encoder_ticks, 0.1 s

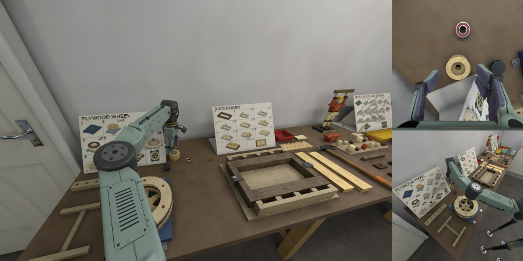R joints -28 104 93 58 -104 -95 -94, 876 -22 73, 0 0 -100, -89 45 0, 78. Torso joints 579. Base. Camera 245 -19 535, 85 -19 -49, -21 -98 0
1731,3229,3107,2713,869,970,976,78,579,0,0,2048

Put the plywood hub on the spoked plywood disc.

1729,3218,3109,2720,877,979,973,78,579,0,0,2048
